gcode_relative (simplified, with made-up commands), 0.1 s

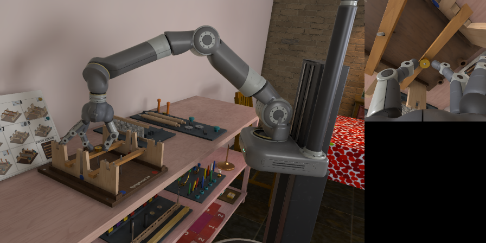R 722 137 96, 0 0 -100, 99 13 0, 32, tips 0 -29 176, 30 125 157, 0 26 178, -30 125 157. Base. Camera 374 1137 543, 4 -95 -30, -99 -6 9

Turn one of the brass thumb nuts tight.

G91 G1 X0.0 Y0.0 Z0.0 A0.0 B0.0 C0.0 S15.0
M100 (thumb) 0.0 -0.4 -2.0
M100 (index) 0.0 -2.2 1.1
M100 (middle) 0.0 -3.8 -3.0
M100 (ring) 0.0 -2.5 1.3
